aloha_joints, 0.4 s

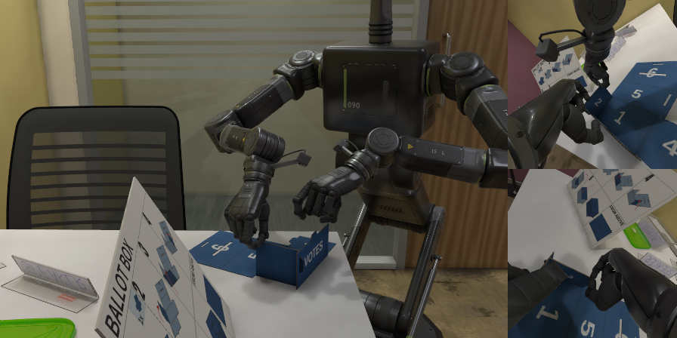R joints 66 21 -68 85 34 -68 60, 596 -28 64, -1 15 -99, 100 6 0, 0, tips 18 38 105, 20 51 105, 6 45 63, -10 43 56, -22 42 51. L joints 56 39 -69 119 17 -59 57, 500 46 105, 28 -19 -94, -86 39 -34, 27, tips 16 -18 106, 16 -76 108, 6 -44 74, -10 -40 66, -22 -39 60. Torso joints 222. Base. Camera 1323 462 483, -79 -54 -27, -56 83 0
[0.975, 0.684, -1.205, 2.069, 0.302, -1.028, 0.996, 0.28, 0.016, -0.018, 0.106, 0.016, -0.076, 0.108, 0.006, -0.044, 0.074, -0.010, -0.040, 0.066, -0.022, -0.039, 0.060, 1.144, 0.365, -1.195, 1.484, 0.593, -1.192, 1.054, 0.00, 0.018, 0.038, 0.105, 0.020, 0.051, 0.105, 0.006, 0.045, 0.063, -0.010, 0.043, 0.056, -0.022, 0.042, 0.051, 0.222, 0.000, 0.000, 0.000]

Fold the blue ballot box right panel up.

[0.951, 0.420, -1.260, 2.191, 0.241, -1.611, 1.206, 0.28, 0.016, -0.017, 0.106, 0.016, -0.076, 0.108, 0.006, -0.044, 0.074, -0.010, -0.040, 0.066, -0.021, -0.039, 0.060, 1.138, 0.361, -1.201, 1.475, 0.590, -1.188, 1.053, 0.00, 0.020, 0.051, 0.100, 0.023, 0.037, 0.094, 0.006, 0.044, 0.063, -0.011, 0.042, 0.056, -0.021, 0.041, 0.052, 0.222, 0.000, 0.000, 0.000]
